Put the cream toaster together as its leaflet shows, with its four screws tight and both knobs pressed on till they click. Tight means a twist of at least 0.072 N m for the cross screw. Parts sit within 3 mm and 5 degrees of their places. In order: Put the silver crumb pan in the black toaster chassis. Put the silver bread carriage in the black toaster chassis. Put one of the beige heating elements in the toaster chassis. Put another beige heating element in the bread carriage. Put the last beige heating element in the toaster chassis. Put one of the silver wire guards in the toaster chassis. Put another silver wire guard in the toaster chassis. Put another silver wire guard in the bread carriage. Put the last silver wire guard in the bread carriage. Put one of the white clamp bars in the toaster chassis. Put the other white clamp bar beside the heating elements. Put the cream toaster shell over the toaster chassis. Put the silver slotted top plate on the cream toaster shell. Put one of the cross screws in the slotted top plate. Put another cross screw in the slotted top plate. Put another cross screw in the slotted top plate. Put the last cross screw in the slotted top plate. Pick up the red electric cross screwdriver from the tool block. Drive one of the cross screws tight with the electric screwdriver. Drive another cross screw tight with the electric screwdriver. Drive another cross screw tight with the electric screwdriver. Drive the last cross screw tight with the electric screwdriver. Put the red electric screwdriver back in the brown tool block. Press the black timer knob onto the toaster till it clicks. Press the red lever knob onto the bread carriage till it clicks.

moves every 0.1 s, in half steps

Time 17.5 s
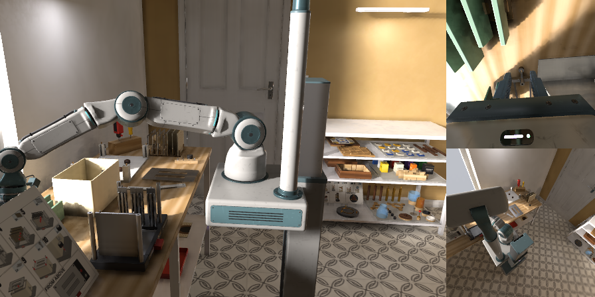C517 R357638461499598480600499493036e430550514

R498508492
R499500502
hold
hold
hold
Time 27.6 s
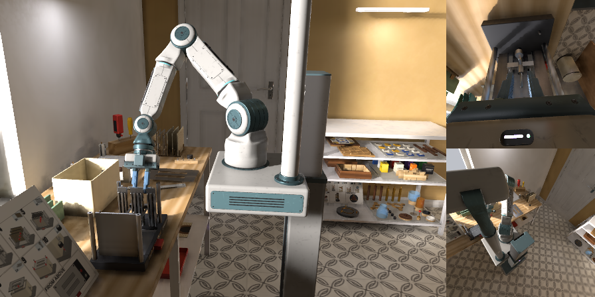C517 R431621522497588452600500495026e465499586

R503410533503498499500
R504410538507496500494
R506458565519492500500
R509518598532486502500
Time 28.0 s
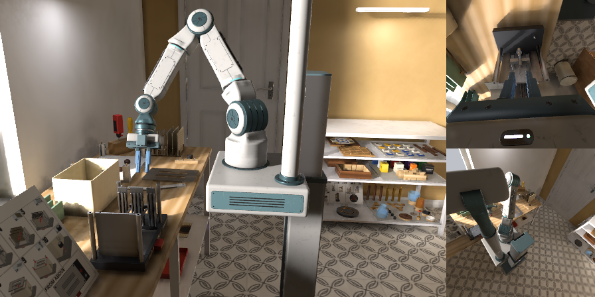C517 R432609532499592460600501499020e480486584

R510554618538484500500
R509558620539484501500
R510558618538484503500
R510554611537486502500
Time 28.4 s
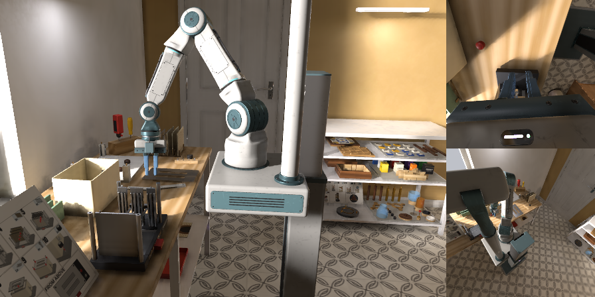C517 R434619553500598482600501509020e476485577

R508544592531488503500
R505530567525490502500
R504516535
hold
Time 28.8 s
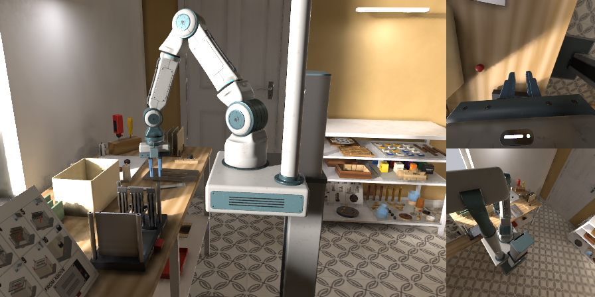C517 R436626568500600499599500516020e470486572

hold
hold
hold
R499500502
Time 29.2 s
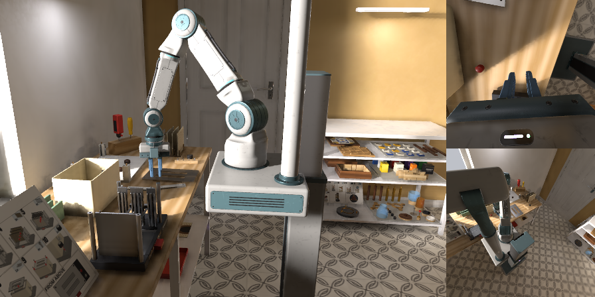C517 R436626568500600499599500516020e470486572

B499500499
B497500494
B493500487
B489500478
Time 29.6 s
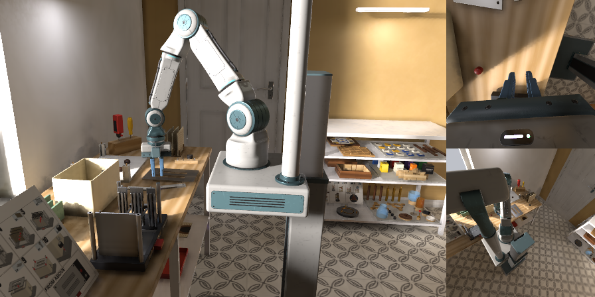C517 R438627570500600499599500514020e472486573

R502500501 B485500470
B481501462
B477501455
B474501450
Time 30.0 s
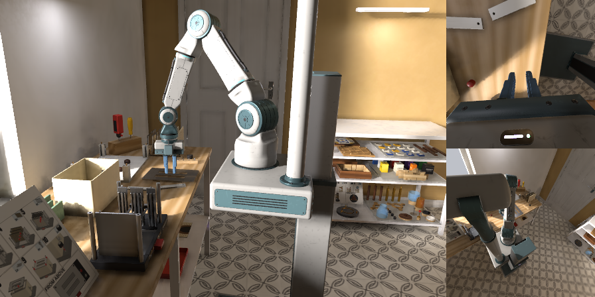C517 R450627579500600499600500503020e483486578

B471501445
R500500500 B468502438
R502500501 B464502432
B462503427
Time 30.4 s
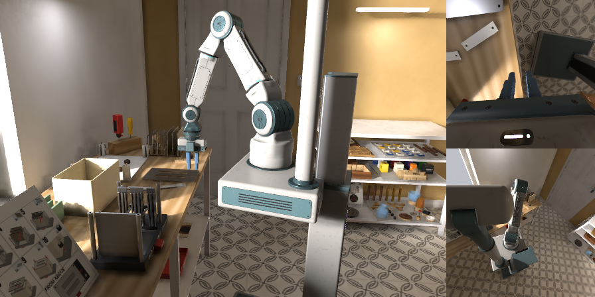C517 R473627591500600499599500485020e503486584

B460503424
B458503419
B456504418
B455504414
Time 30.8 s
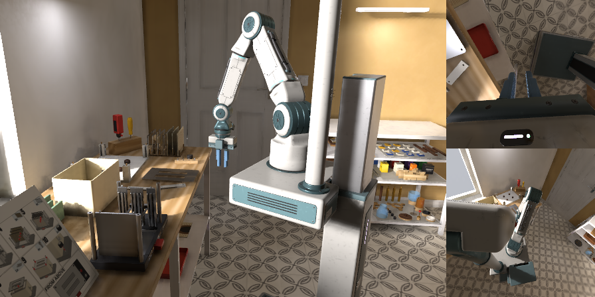C517 R500627600500600499594500466020e532486587

B454504412
B453504412
B452504410
B453505410
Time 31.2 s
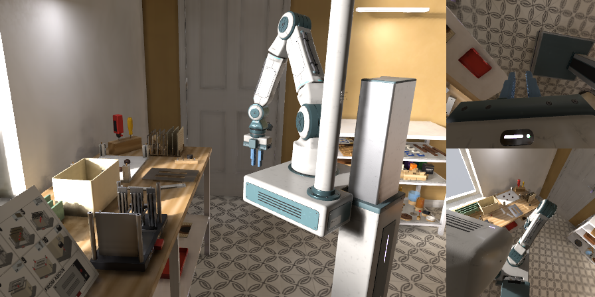C517 R541627603499600499580500441020e564486583

B453505411
R500500500 B454504413
B454504417
B455504418
